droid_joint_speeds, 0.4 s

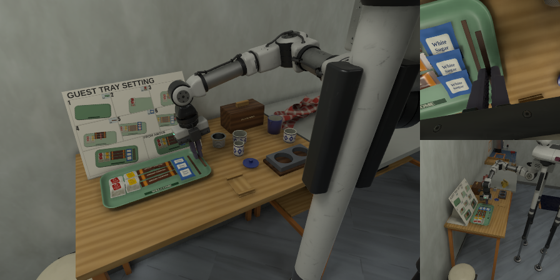R joints 4 95 -104 106 93 -84 84, 560 325 51, -1 -15 -99, 30 -94 14, 6. Torso joints 639. Base. Camera -126 359 523, 85 -10 -52, -14 -99 -5

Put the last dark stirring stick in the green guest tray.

[-0.08, -0.12, -0.09, -0.14, -0.11, 0.04, -0.05, 0.95, 0.000, 0.000, 0.000, 0.000]
